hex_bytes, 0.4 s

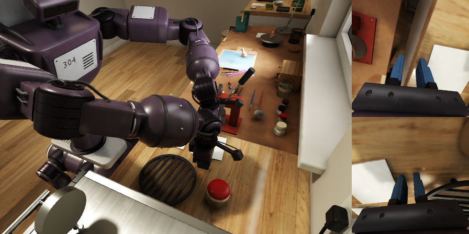R 65 573 425, 0 100 0, -32 0 -95, 16. L 126 568 585, 26 96 -9, -32 0 -95, 28. Camera 585, -3 66 75, 100 5 0

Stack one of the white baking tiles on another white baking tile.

7FB7207BA7F27F57FFD5B8088DF7D1800800800B3C
